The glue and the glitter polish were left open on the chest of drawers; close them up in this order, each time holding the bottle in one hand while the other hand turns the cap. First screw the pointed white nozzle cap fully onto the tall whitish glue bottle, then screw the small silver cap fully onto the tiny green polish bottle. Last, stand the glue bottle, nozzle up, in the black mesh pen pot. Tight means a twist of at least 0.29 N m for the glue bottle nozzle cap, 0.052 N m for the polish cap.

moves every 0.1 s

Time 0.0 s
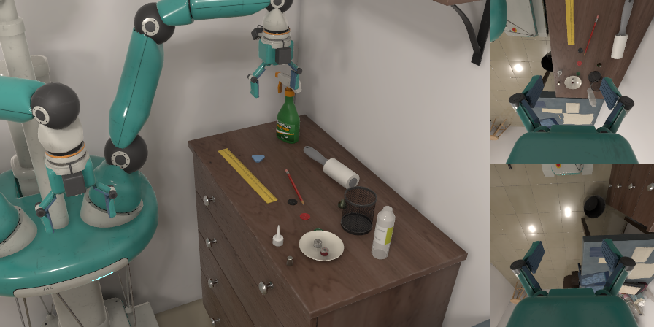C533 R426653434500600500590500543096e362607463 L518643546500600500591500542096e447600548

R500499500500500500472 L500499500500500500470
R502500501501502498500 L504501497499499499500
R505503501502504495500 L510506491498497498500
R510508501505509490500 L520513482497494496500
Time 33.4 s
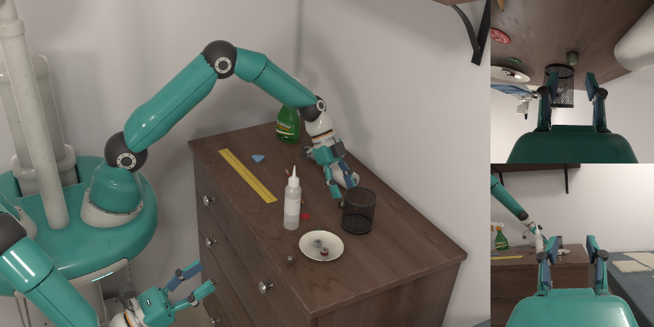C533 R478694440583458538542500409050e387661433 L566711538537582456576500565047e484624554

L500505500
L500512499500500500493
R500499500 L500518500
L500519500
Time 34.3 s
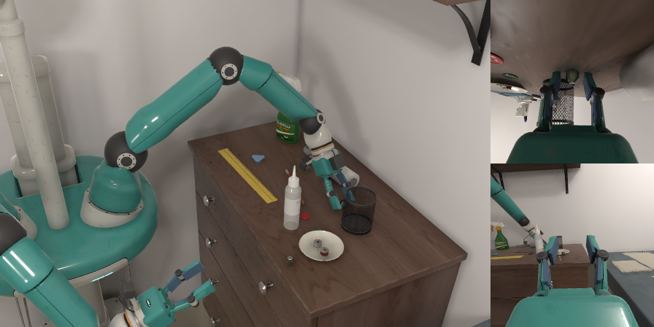C533 R478694440583458538542500409050e387661433 L566720538537582456576500565040e488628554

L499499500500500500478
hold
hold
hold
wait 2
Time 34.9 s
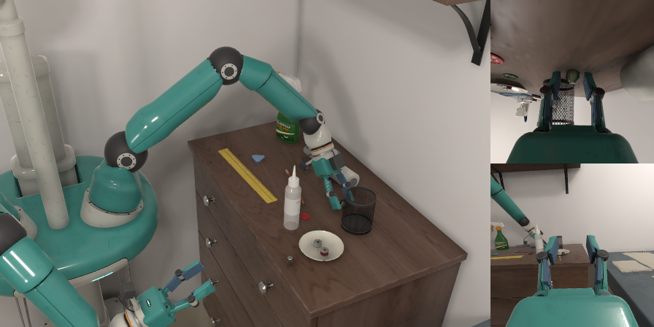C533 R478694440583458538542500409050e387661433 L566720538537582456576500565040e487628554

hold
hold
hold
hold
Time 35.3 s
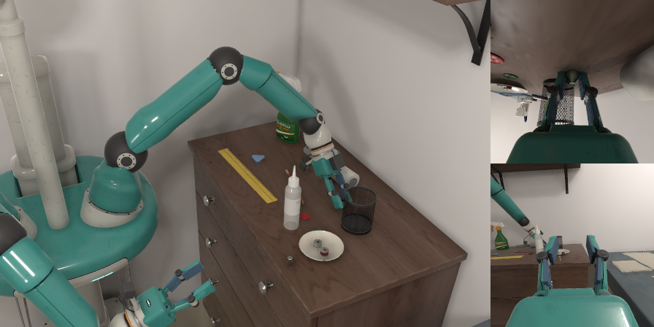C533 R478694440583458538542500409050e387661433 L566720538537582456576500565023e487628554

hold
L500499500500500500494
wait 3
L500498501
L500495501
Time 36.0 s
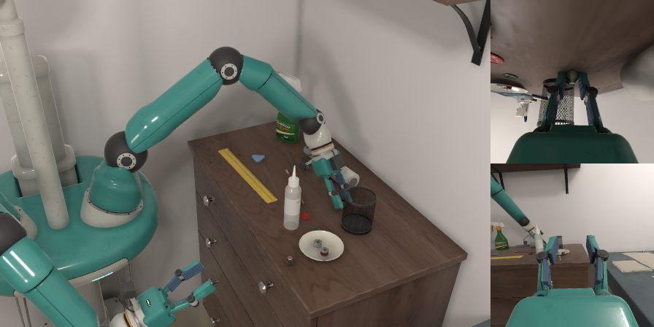C533 R478694440583458538542500409050e387661433 L566720538537582456576500565023e487628554

L500485501
L500475500
L500473500
L500478500
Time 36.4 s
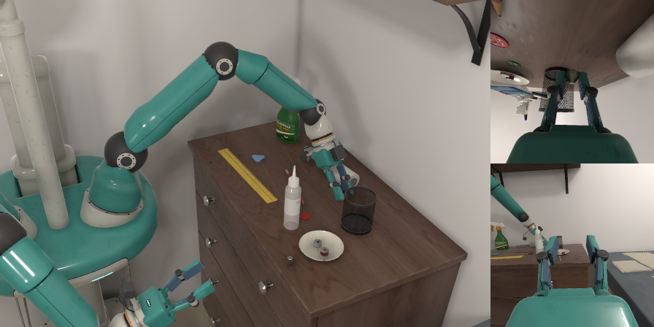C533 R478694440583458538542500409050e387661433 L566712538537582457576500565023e484624554

L500488500
hold
hold
hold
L499498501
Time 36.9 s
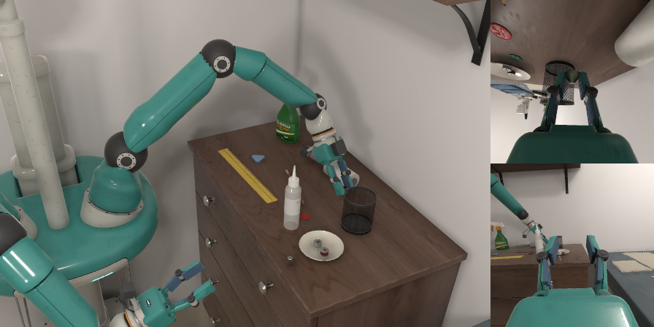C533 R478694440583458538542500409050e387661433 L566709538537582457576500565023e483623553

L497494500
L494486498500501500500
L488473496500502500500
L482459493500502500500
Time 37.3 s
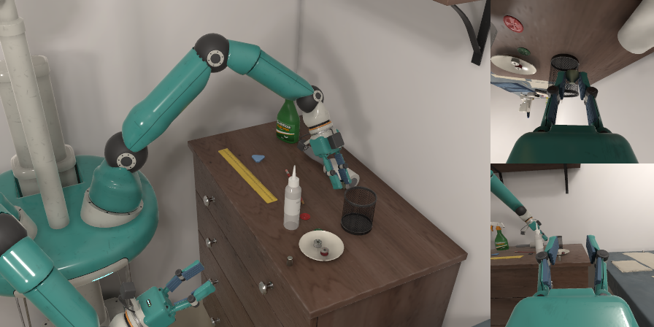C533 R478694440583458538542500409050e387661433 L562701536537582456577500564023e480619553

L477448491500503500500
L474443491500503500500
L473444490500504501500
L472446488500504501500
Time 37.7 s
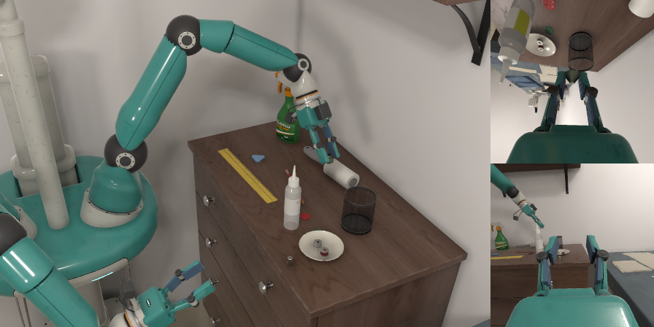C533 R478694440583458538542500409050e387661433 L551677532534582455580500560023e465608550

L471456482500503500500
L468471473500503500500
L466486463500504501500
L464499455499504501500
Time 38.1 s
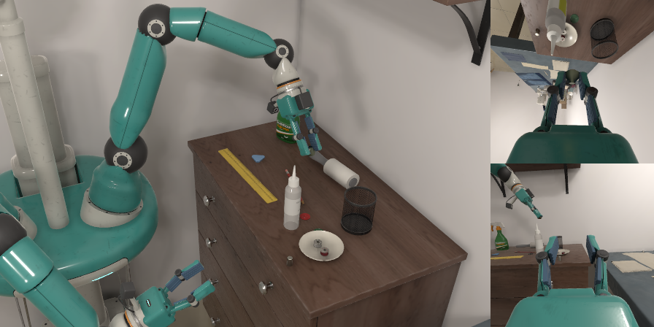C533 R478694440583458538542500409050e387661433 L536667518532583454583500556023e450601548

L462506451499504500500
L461508450500504500500
L462508450500503500500
L462508449499503500500
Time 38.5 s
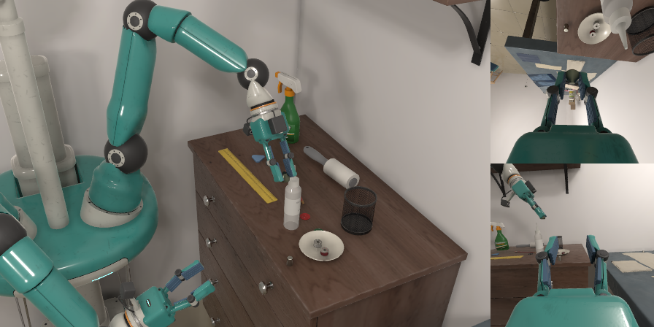C533 R478694440583458538542500409050e387661433 L520671496530583452585499553023e441599551

L462508449499504500500
L462508450499504501500
L462508449499503501500
L461508449499503500500
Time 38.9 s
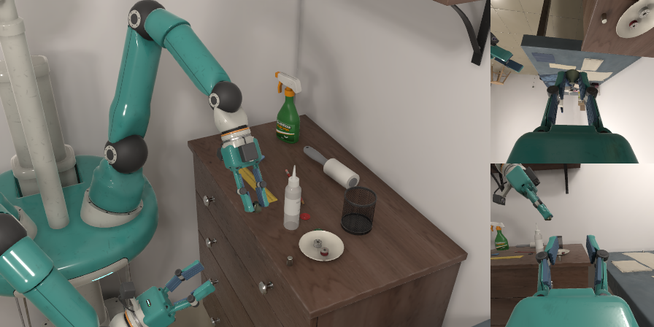C533 R478694440583458538542500409050e387661433 L503675473528582451588500548023e443600554

L461508449499504500500
L461508448499504501500
L462509449499503501500
L464509452499503500500
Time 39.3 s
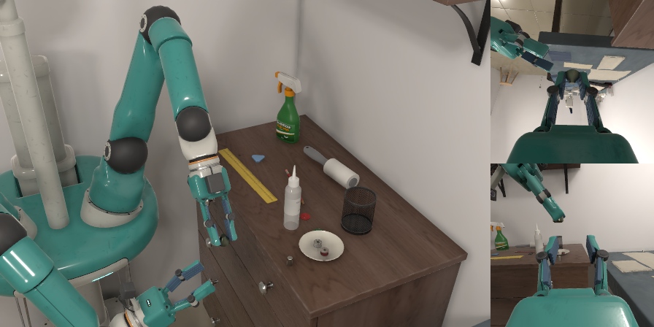C533 R478694440583458538542500409050e387661433 L486679451525582449590500544023e451601545

L470511461499503500500
L479514473
L487514485
L494510494500501500500
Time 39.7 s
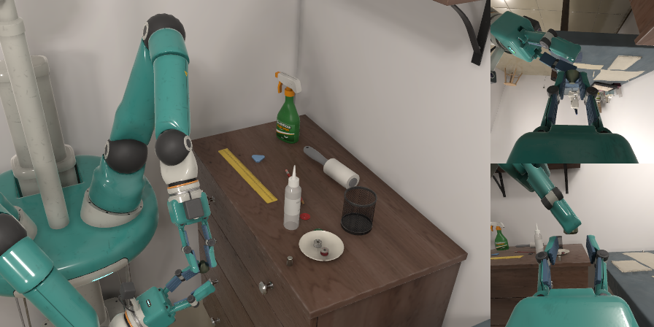C533 R478694440583458538542500409050e387661433 L478685441524582448591500542023e454601534

L498505499
L500502501
hold
hold
hold
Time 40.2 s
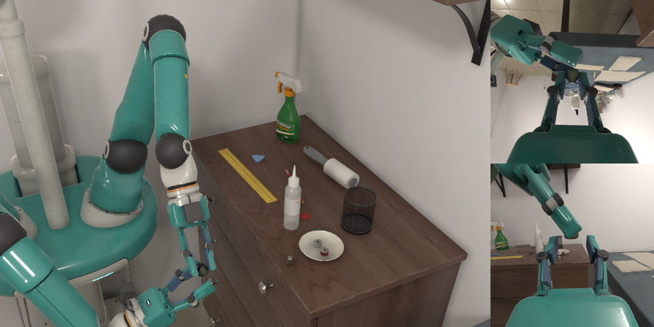C533 R478694440583458538542500409050e387661433 L478686441524582448591500541023e455602533

L500501500
L500504500
L500506501
L500505501
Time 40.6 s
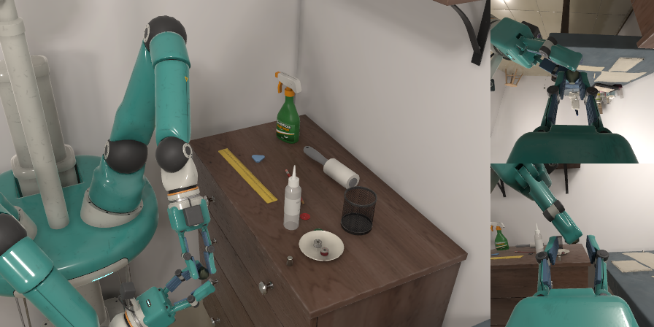C533 R478694440583458538542500409050e387661433 L478688441524582448591500541023e455602532

hold
hold
hold
R500498500500500500466
hold
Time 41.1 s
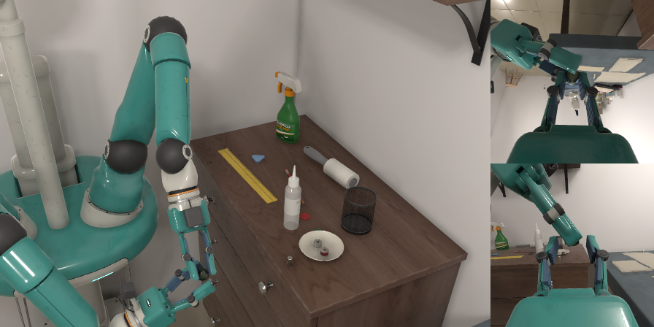C533 R478694440583458538542500409049e387661433 L478689441524582448591500541023e456602531

hold
R500499501
hold
hold
